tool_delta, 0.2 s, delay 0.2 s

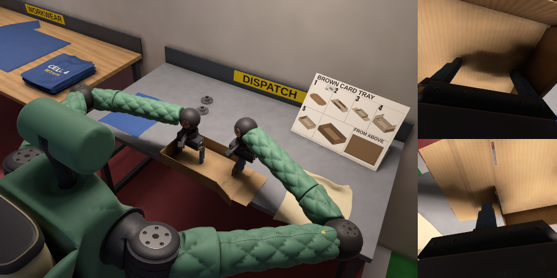R 154 1003 980, 0 100 0, -82 0 57, 0. L -62 1039 1085, 0 100 0, -81 0 59, 110. Base. Camera 1054, 1 65 76, 100 -2 0

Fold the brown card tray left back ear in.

R563483456500500500501 L500500511500500503501 B500500500
